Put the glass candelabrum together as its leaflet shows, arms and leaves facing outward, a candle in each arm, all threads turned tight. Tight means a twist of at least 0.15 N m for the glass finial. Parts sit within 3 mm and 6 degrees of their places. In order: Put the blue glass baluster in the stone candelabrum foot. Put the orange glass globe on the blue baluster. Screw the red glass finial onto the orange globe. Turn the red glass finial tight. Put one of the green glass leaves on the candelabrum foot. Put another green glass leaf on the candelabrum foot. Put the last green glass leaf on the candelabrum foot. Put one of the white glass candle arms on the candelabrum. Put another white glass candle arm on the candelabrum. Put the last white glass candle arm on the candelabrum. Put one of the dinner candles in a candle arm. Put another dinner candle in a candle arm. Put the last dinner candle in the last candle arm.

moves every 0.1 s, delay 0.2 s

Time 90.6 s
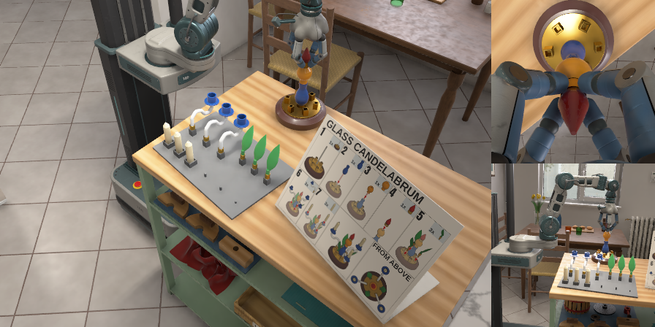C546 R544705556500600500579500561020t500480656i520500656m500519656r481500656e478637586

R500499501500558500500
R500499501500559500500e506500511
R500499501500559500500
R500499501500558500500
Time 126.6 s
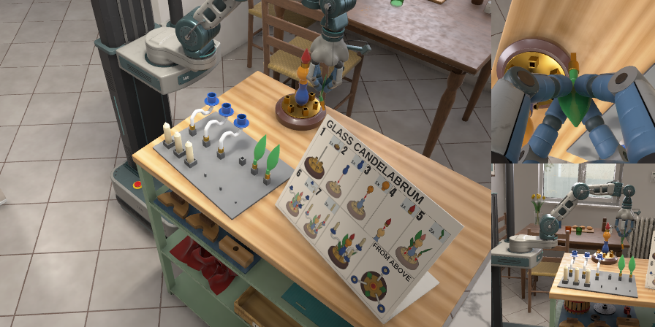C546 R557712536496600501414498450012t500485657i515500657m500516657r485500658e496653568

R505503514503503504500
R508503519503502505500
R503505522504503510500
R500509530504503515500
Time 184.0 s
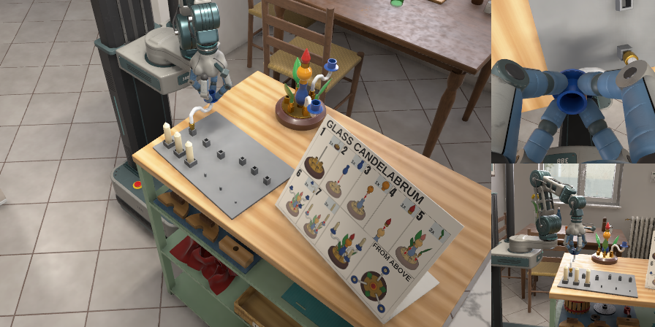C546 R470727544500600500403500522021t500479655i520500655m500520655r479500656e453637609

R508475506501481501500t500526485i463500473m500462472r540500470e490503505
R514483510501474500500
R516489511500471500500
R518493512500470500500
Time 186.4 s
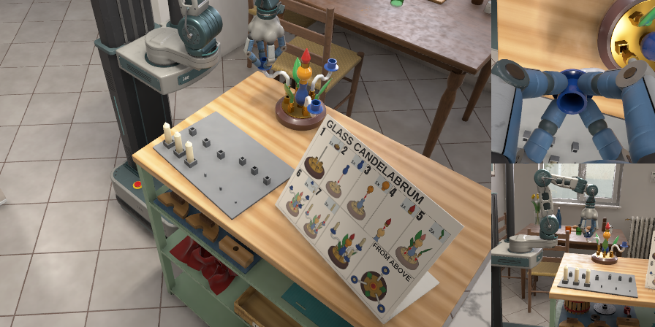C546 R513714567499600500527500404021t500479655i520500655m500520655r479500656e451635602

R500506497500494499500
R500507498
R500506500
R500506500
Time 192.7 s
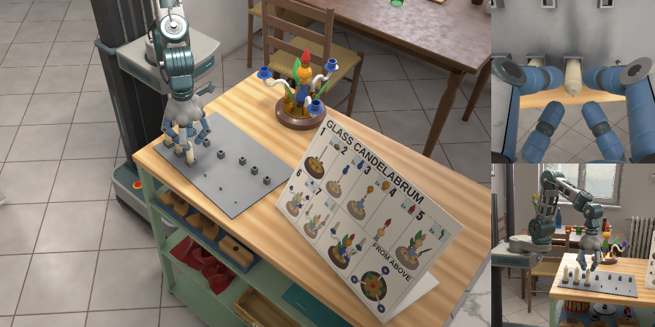C546 R456735498500600500495500400035t500473657i527500657m500527657r473500657e443637560

R500510500
hold
hold
Rt500506500i495500500m500495500r505500500
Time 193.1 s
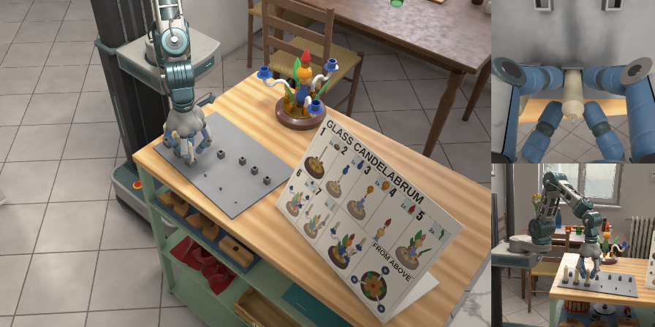C546 R456742498500600500495500400035t500473657i527500657m500527657r473500657e444638557

Rt500510500m500490500
Rt500505500m500495500
Rt500505500i495500500m500495500r505500500
Ri495500500m500497500r505500500
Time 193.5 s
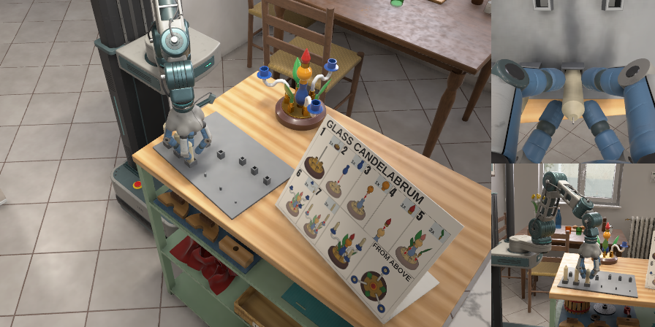C546 R456742498500600500495500400027t500478658i524500657m500523657r476500657e444638557

Rt500501500i498500500m500499500r502500500
Rt500508496i489500494m500488494r511500494
Rt500516491i478500487m500476486r522500487
Rt500519489i473500483m500471482r527500483
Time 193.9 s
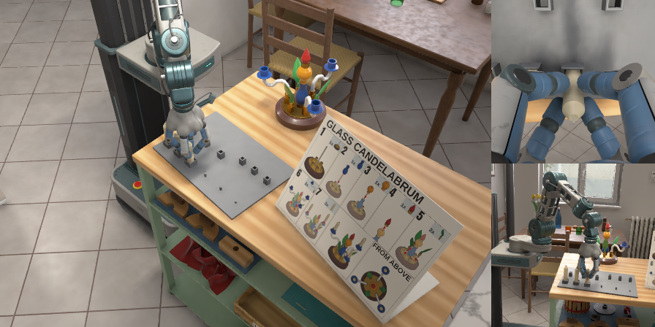C546 R456742498500600500495500400018t500482658i519500657m500519658r481500658e444638557

Rt500519489i473500483m500470481r527500483
Rt500521487i470500479m500467477r530500479
Rt500522486i469500478r531500478
Rm500466476
Rt500522486i468500477m500465475r532500477
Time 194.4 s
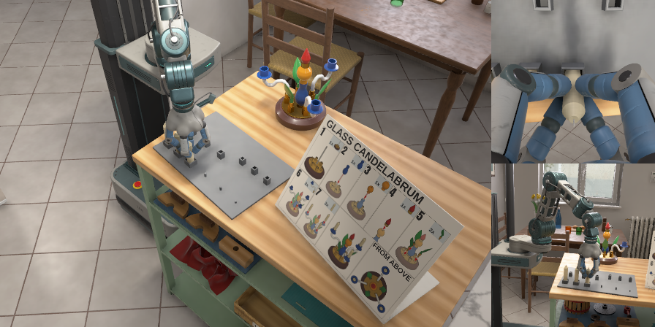C546 R456742498500600500495500400014t500484656i516500656m500517656r484500656e444638557

R500496500t500523485i466500475m500464473r534500475
R500487500
R502478502m500463473
R505473506
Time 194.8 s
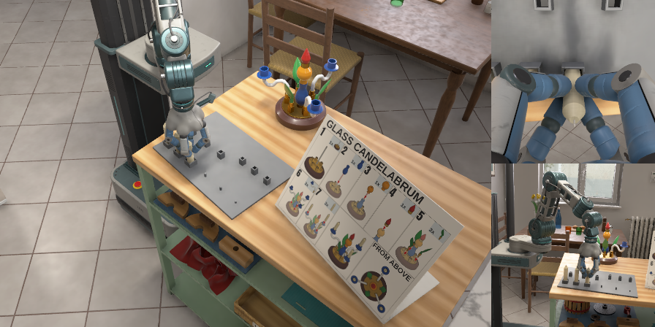C546 R456741498500600500495500400013t500484656i516500655m500517656r484500656e444638558

R511471513
R519473521500499500500
R526475530
R532477536501499501500
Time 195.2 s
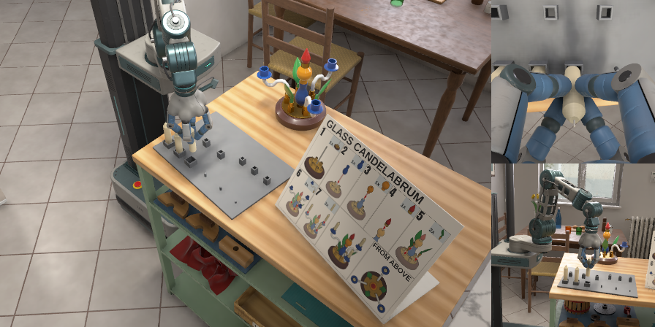C546 R459729501501600499495499400013t500484656i516500655m500516656r484500656e443636565

R535478539501499501500
R537479539
R538480540
R538481539
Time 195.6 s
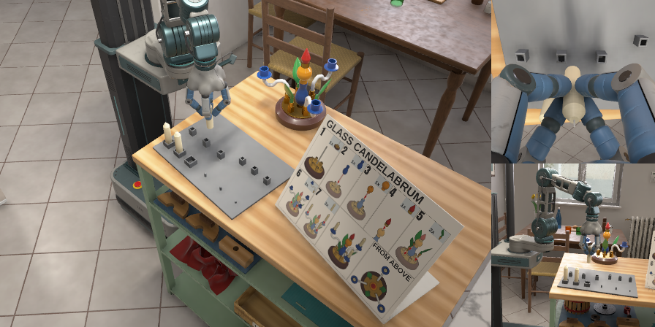C546 R473719516500600499496499400013t500484656i516500655m500516656r484500656e446634579

R539482539501501500500
R540482538
R541483538501501499500
R541484538
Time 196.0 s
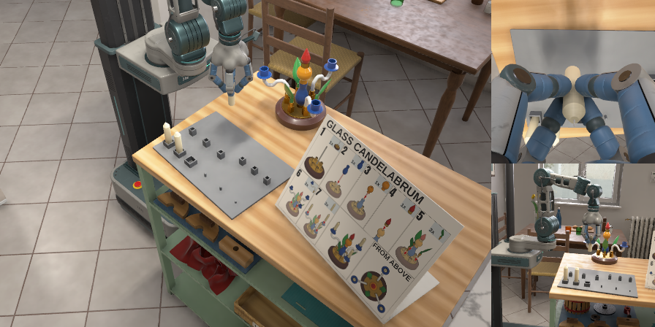C546 R489711533500600500496500400013t500484656i516500655m500516656r484500656e448634591

R541484537500501500500
R543485535500501500500m500463471
R545486534
R545487533501501500500
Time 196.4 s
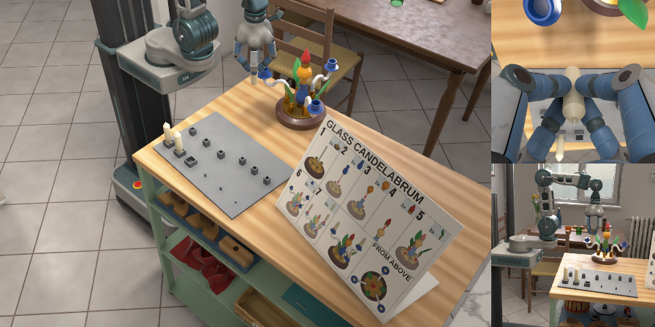C546 R509704551500600499494499400013t500484656i516500655m500516656r484500656e454634598

R546487532
R548489530t500524485
R550491528m500462471
R551494525
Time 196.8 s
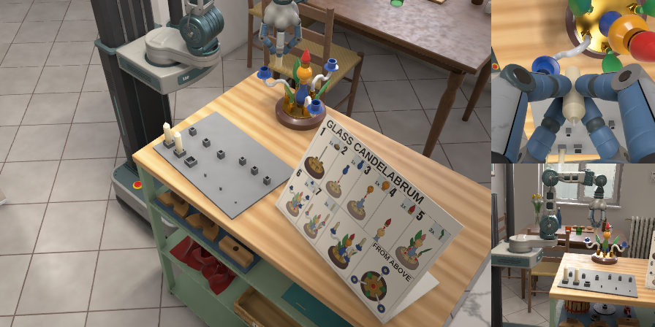C546 R526699563499600500493500400013t500484656i516500655m500516656r484500656e462634599

R553498521500499499500
R554502517
R554505513
R551508510500499499500
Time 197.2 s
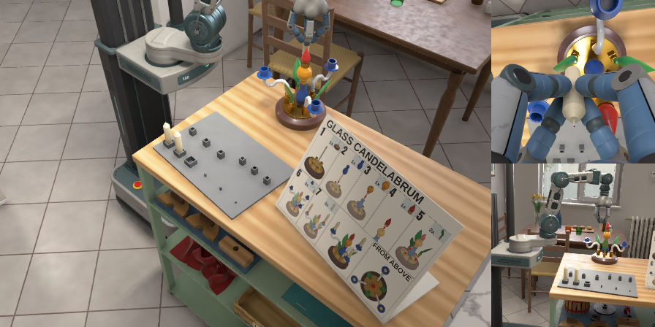C546 R548697573499600500494500400013t500484656i516500655m500516656r484500656e479636598

R540511507
R523513503
R509510500
R502504499
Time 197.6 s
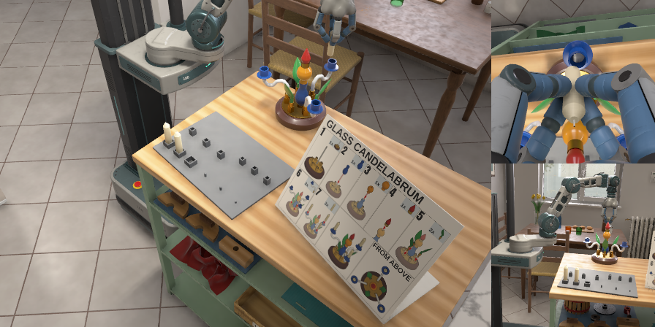C546 R568701578499600500494500400013t500484656i516500655m500516656r484500656e499644597

R500501499
hold
hold
R500504499
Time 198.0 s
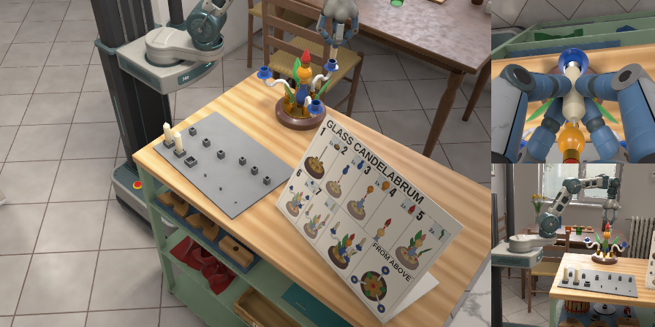C546 R569702578500600500495500400013t500484656i516500655m500516656r484500656e499644597

R500508498
R500508499
R500506500
R500506500
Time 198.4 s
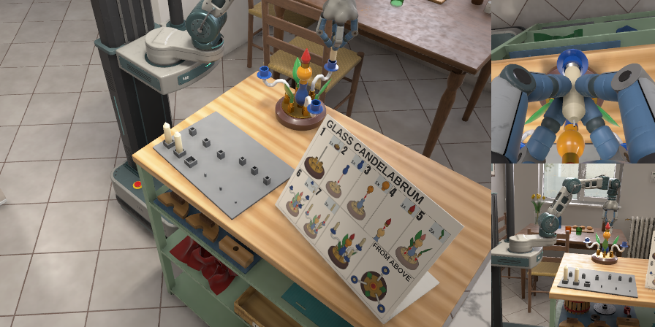C546 R569704577500600500494500400013t500484656i516500655m500516656r484500656e499644597

R499507500
R499508499
R499509499
R499510499
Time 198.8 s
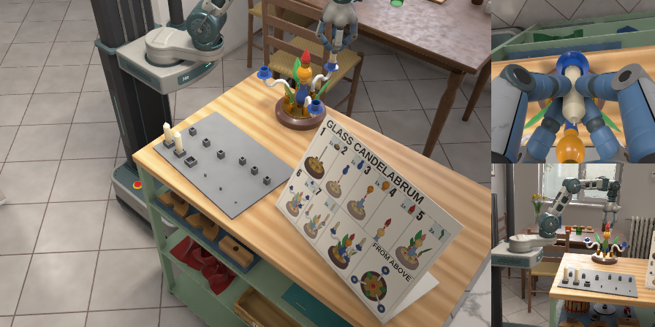C546 R569707577500600500495500400013t500484656i516500655m500516656r484500656e499644597

R499509499
R499505500
hold
R500502499
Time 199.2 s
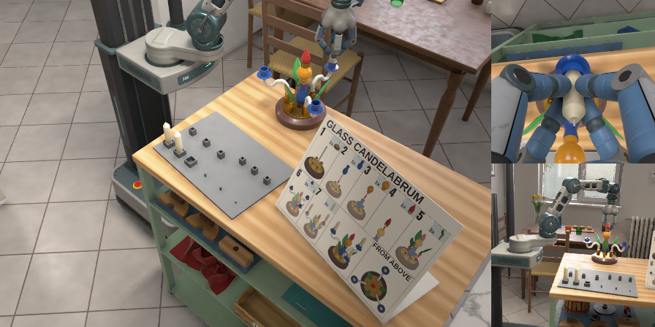C546 R568711577500600500495500400013t500484656i516500655m500516656r484500655e499644597

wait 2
Rt500512493i482500489m500479487r518500489
Rt500501500i501500500m500501500r500500501
Rt500498500i502500500m500502500r498500500
Rt500496500i504500500m500504500r496500500
Rt500493500i507500500m500507500r493500500
Rt500491501i509500501m500509501r491500501
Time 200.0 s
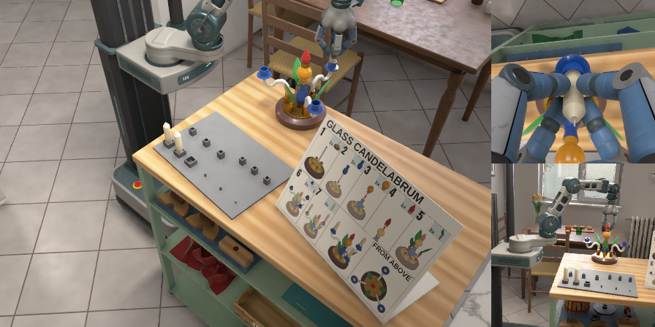C546 R568711577500600500495500400018t500482656i519500656m500519657r482500656e499644597

Rt500493501i506500501m500506501r494500501
Rt500497501i503500501
Rr499500501
hold
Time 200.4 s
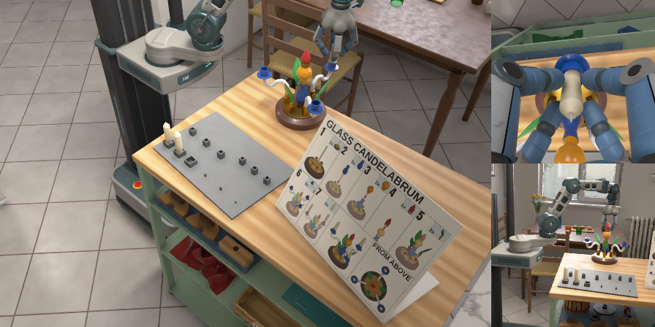C546 R568711577500600500494500400033t500474657i526500657m500526657r474500657e499644597

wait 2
R500492500
R500482500
R499468500
R497459499
R485457495
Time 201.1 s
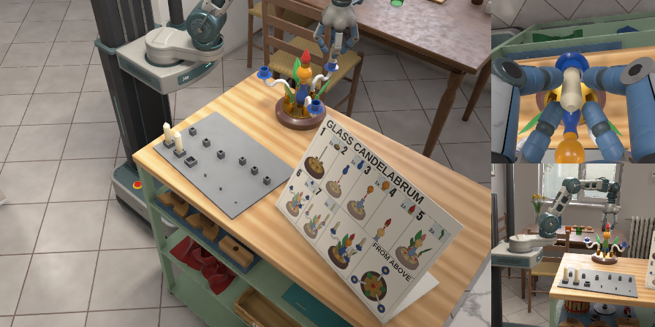C546 R568708577500600500494500400034t500473657i527500657m500526657r473500658e499644597

R472462491
R459474485
R451488481
R448498480500501501500
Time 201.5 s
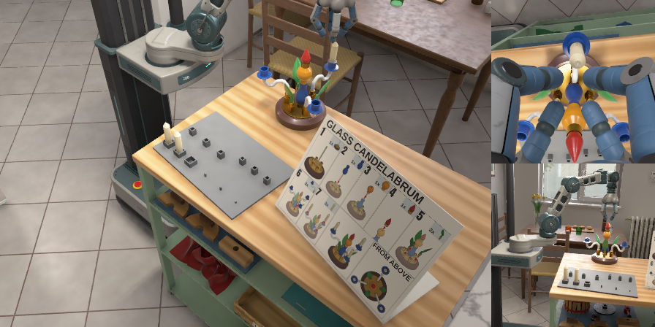C546 R560689574501600500495500400034t500473657i527500657m500526657r473500658e491640596

R448502479e455489497
R449506478
R450509476
R451511476500501501500
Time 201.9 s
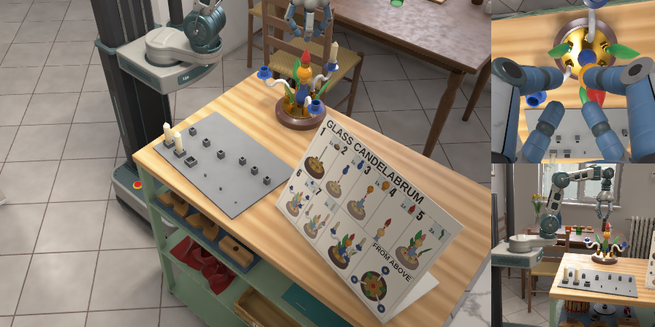C546 R542688567501600500494500400034t500473657i527500657m500526657r473500658e476635596

R452512476
R453513474
R453513473500501501500
R453514473
